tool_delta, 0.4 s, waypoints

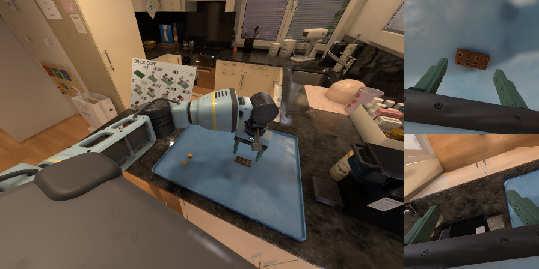R 353 217 -41, 0 100 0, -87 0 50, 110. L 174 417 336, 1 100 0, -90 1 44, 75. Base. Head 30 43. Camera 1385, 0 68 73, 100 0 0

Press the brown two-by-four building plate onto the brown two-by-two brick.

R500500500 L499502520500500500500 B500500500
